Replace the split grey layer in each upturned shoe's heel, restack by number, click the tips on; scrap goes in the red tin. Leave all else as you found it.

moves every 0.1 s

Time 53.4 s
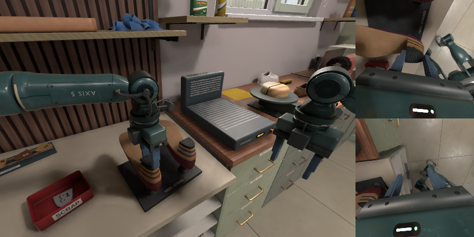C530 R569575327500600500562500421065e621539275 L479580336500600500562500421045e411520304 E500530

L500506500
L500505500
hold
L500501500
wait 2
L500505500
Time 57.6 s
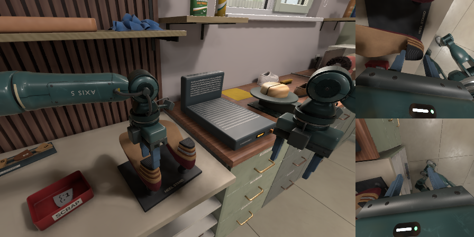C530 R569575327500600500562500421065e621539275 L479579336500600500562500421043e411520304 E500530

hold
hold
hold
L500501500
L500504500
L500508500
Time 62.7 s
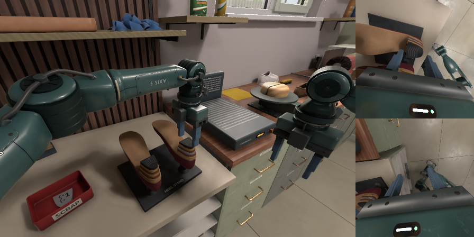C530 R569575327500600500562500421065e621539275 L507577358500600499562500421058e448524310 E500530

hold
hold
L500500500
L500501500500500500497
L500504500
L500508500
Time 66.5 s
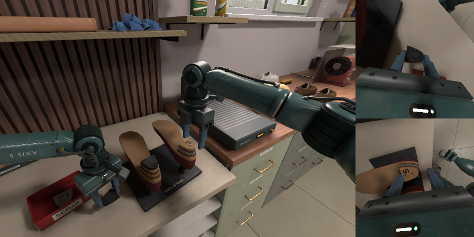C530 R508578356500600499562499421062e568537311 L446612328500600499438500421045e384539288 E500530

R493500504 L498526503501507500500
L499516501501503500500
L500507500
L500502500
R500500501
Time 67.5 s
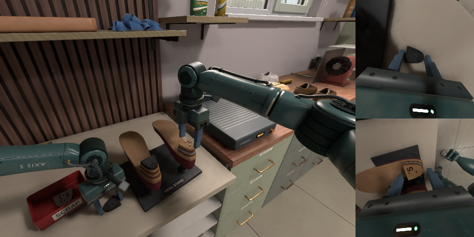C530 R506579358500600500562500422062e565536312 L445620328500600500432500426055e385543289 E500530

R499516501500499500500
R500515501
R500511500
R500506500
R500503500500500500484
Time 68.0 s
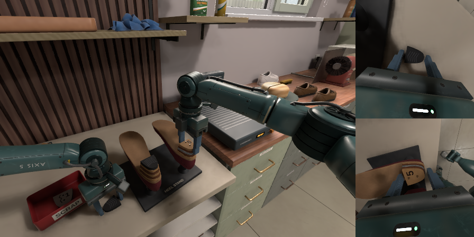C530 R506585358500600500563500422062e565539312 L445620328500600500433500426055e385543289 E500530

hold
hold
hold
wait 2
R500499500500500500494 L500499500
R500495500 L500494500e500493501
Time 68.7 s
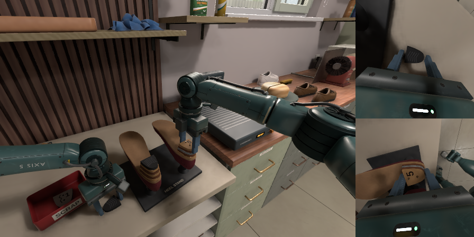C530 R506586358500600500563500422050e565539312 L445620329500600500433500426055e385543289 E500530

R500489500 L501487500500499500500
R500483500 L505477500500496500500
R501480499 L509469501500491500508
R507483496 L517460502500484500500
R516487492500499500500 L523455502499479500500
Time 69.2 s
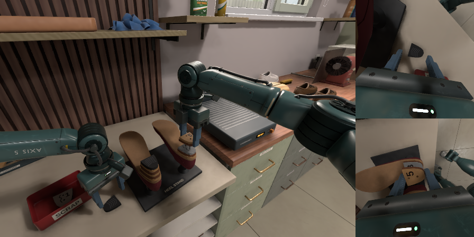C530 R507578357500600500563500422050e566536312 L449606329500600501443501418063e386537290 E500530

R528492486 L528452503499475500500
R538495481500499500500 L530452504500473500500
R545499477499499500500e549501485 L534457508500472500500e527476517
R549499475499498500500e551500480 L539462514500471500500
R550499474 L544471520500471500500
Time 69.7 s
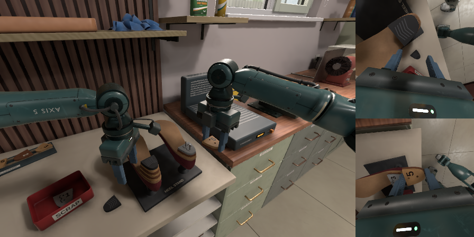C530 R527576348500600501565500424050e588536305 L465583332500600500487500401063e398525298 E500530

R550500474499499500500 L546481524500471500500
R550500475499499500500 L548491528500472500500
R550499475499498500500 L548497530500473500500
R549499475 L548502531501475500500
R547499475500499500500 L546504531501476500500
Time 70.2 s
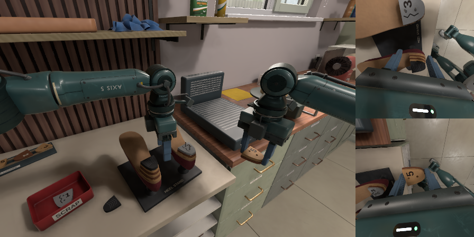C530 R553575335500600500566500425050e610539289 L490578346500600499536499407063e425523309 E500530

R541499478500499500500 L543504529501478500500
R533499483 L536503525501482500500
R523500488499499499500 L525503519501487500500
R514500493e508496487 L515503513501491500500
R506500497e504497494 L506502507
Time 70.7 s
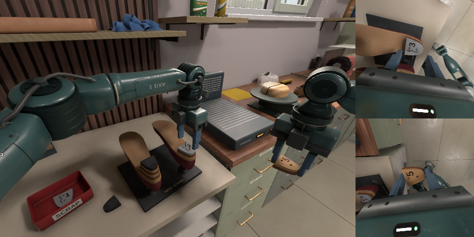C530 R568575327500600500567500426050e621539276 L507579357500600500561500421063e448526311 E500530

hold
hold
hold
hold
hold
L500503500
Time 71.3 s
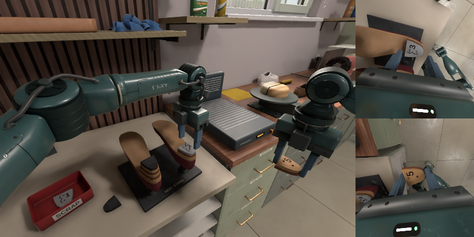C530 R569575327500600500567500426050e621539275 L507580358500600500562500422063e448526311 E500530

L500507501
L500514501
L501518501
L501517500
L500511500
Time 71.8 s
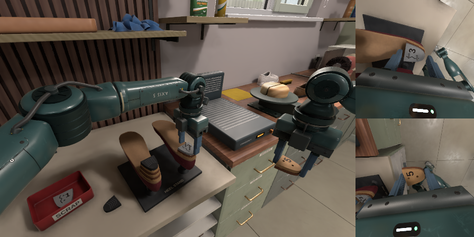C530 R569575327500600500567500426050e621539275 L507586358500600500562500422063e449529311 E500530

L500506500
hold
L500501500
L499500500500499500485
hold
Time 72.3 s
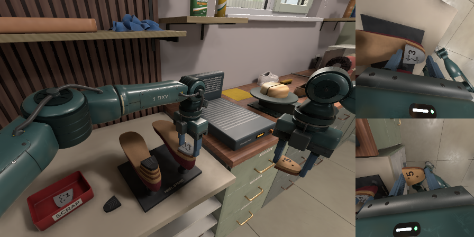C530 R569575327500600500567500426050e621539275 L507588358500600500562500422061e448530311 E500530

L500500500500500500500
hold
L500499500
L500494500500500500493
L500487500500500500504
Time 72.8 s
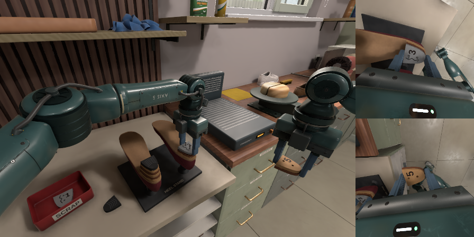C530 R569575327500600500567500426050e621539275 L507587358500600500562500422053e448530311 E500530

L500480500
L499478500
L494482498
L486490496
L471495493
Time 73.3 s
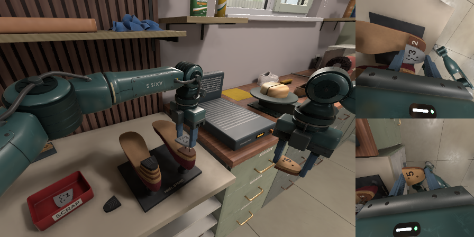C530 R569575327500600500567500426050e621539275 L503578357500600500562500422053e445525311 E500530

L458498490
L449500487e446492494
L446502486499500500500
L444501485
L443502485
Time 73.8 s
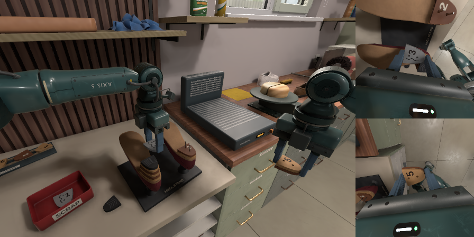C530 R569575327500600500567500426050e621539275 L476578350500600501562500422053e418522307 E500530

L443503486
L444504486
L445507486
L446511486
L446516486e461509471
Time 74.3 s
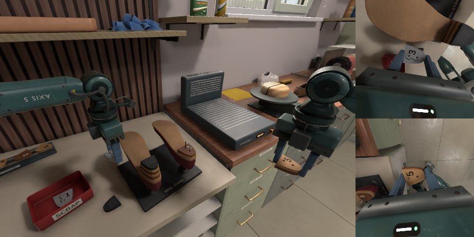C530 R569575327500600500567500426050e621539275 L448582343500600500562500422053e393525295 E500530

L447519487e465509470
L449523487
L451527487
L453529488
L453530488
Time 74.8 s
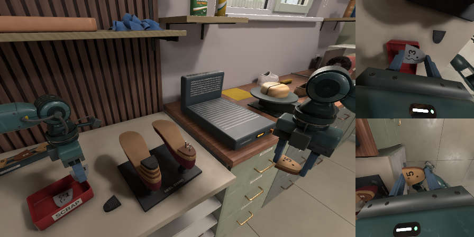C530 R569575327500600500567500426050e621539275 L422595337500600500562500422053e377532279 E500530

L456528489
L461525490
L472518493
L482512495
L492505498
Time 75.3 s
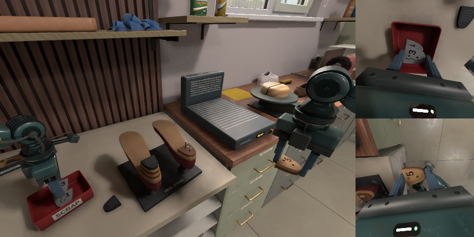C530 R569575327500600500567500426050e621539275 L407605333500600500562500422053e370537268 E500530

hold
hold
L500504500
L500510499
L500518498e501501502
L500523499
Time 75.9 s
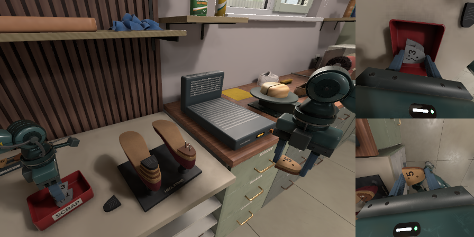C530 R569575327500600500567500426050e621539275 L406609332500600500562500422053e370538268 E500530

L500521500
L500515500
L500508500
L500504500500500500510
L500502500500500500507
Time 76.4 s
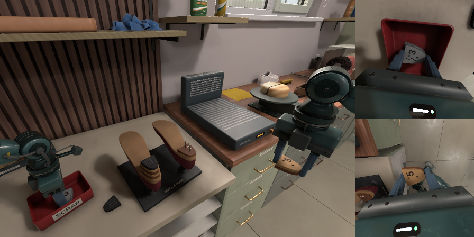C530 R569575327500600500567500426050e621539275 L406616332500600500563500422054e371539269 E500530

hold
hold
L500498500
L500493500
L500486500
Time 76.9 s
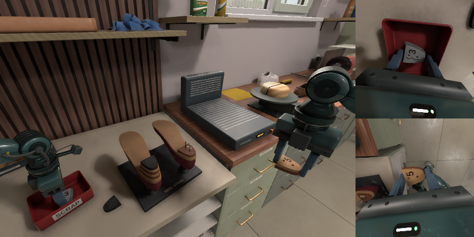C530 R569575327500600500567500426050e621539275 L406615332500600500562500422060e371539269 E500530

L500478500
L498473500
L489473498
L478476496
L464480492
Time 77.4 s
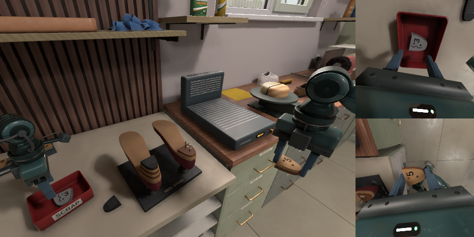C530 R569575327500600500567500426050e621539275 L400602331500600500562500422060e369537265 E500530

L453481491
L447482489
L447482489
L447482489
L446482489
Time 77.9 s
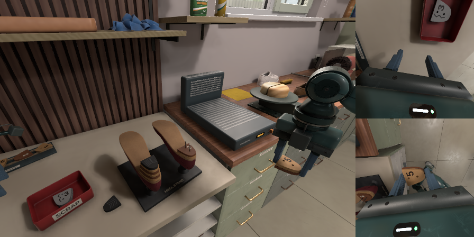C530 R569575327500600500567500426050e621539275 L372593326500600500562500422060e365538251 E500530

L446482490
L446482490
L446482489
L446482489
L446482489
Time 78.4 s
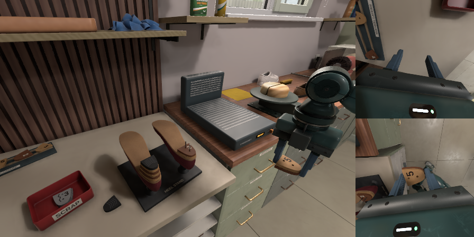C530 R569575327500600500567500426050e621539275 L344583320501600500563500422060e364538248 E500530

L448482490e503492510
L450483490e503489515
L455485491
L467489494
L479493497
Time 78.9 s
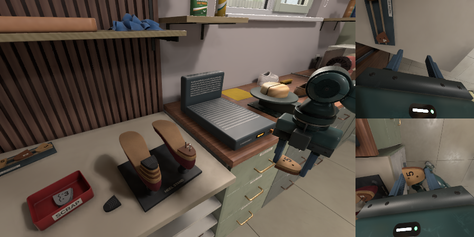C530 R569575327500600500567500426050e621539275 L323576315501600500563500422060e366534255 E500530

L490497499
L497499500
hold
hold
B499502497
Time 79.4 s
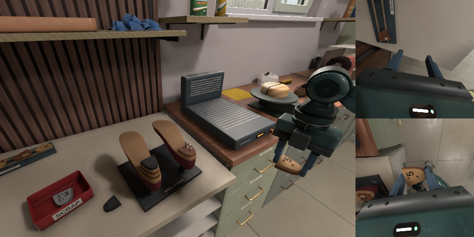C530 R569575327500600500567500426050e621539276 L321575315500600500562500422060e366533256 E500530

B497507488
B493514474
B489521460
B486527449
B485532440
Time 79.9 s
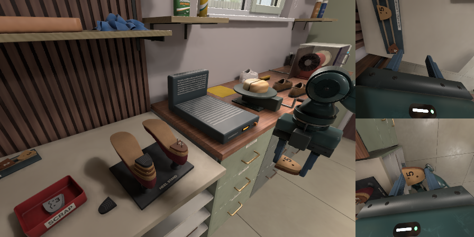C530 R569575327500600500567500426050e621539275 L321575315500600500562500422060e366533256 E500530

B484535435
B484537433
B484536435
B485533439
B487528446
